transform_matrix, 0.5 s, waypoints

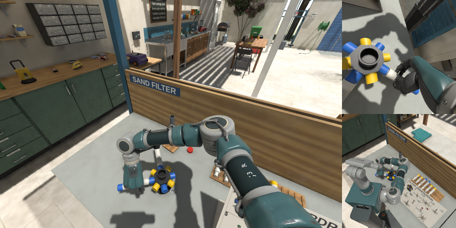R 449 84 71, 24 5 -97, -97 -7 -24, 22, tips 15 29 124, 24 65 125, 7 66 125, -10 43 56, -22 42 51. Base. Camera 141 -12 683, 78 -11 -61, -14 -99 0
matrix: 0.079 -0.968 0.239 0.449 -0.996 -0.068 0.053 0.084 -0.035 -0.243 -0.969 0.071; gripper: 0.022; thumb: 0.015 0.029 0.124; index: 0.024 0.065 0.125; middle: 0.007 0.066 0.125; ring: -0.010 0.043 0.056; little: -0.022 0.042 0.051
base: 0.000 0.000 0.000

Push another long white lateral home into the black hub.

matrix: 0.080 -0.968 0.239 0.449 -0.996 -0.070 0.049 0.076 -0.031 -0.242 -0.970 0.071; gripper: 0.007; thumb: 0.018 0.055 0.114; index: 0.022 0.051 0.120; middle: 0.005 0.054 0.119; ring: -0.010 0.044 0.055
